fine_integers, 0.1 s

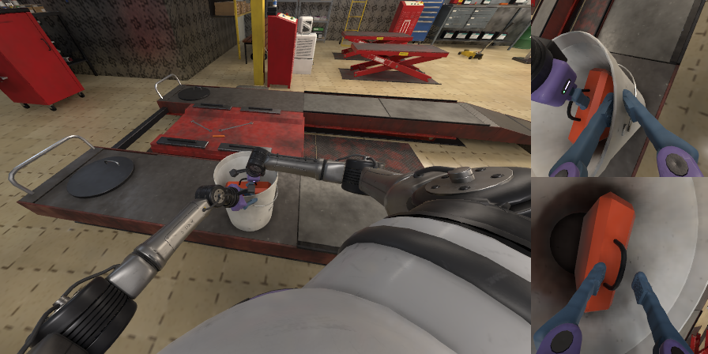R 597 -308 271, 47 -5 -88, 74 -53 42, 42. L 481 -250 295, 9 -71 -70, -96 12 -26, 4. Camera 105 -47 861, 56 -40 -72, -58 -81 0
59702,-30842,27123,24657,13431,5804,4209,48078,-25005,29503,15987,-20228,9334,372

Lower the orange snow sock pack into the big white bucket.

59459,-30859,27449,24683,13437,5796,4209,48072,-25013,29524,15964,-20235,9412,0
